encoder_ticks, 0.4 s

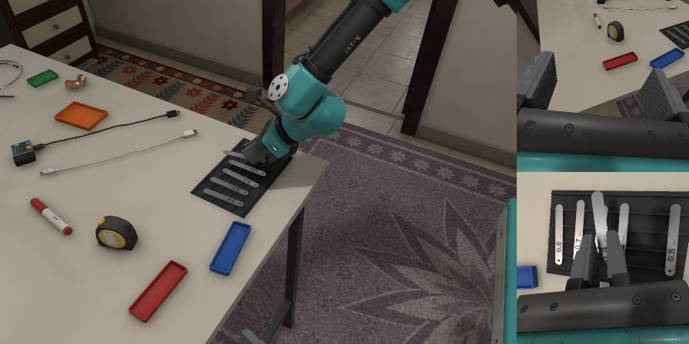R joints -13 45 103 56 -20 120, 685 -100 79, 70 12 -71, 10 -99 -7, 12. L joints 38 19 123 105 60 2, 512 382 220, 89 -44 -12, -45 -84 -30, 94. Camera 389 517 694, 30 -65 -70, -92 -40 -2
1900,2564,3224,2684,1822,3416,12,2475,2263,3451,3240,2727,2070,94

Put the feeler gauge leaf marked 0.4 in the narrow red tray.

1871,2571,3180,2615,1972,3386,0,2476,2263,3451,3240,2727,2070,94
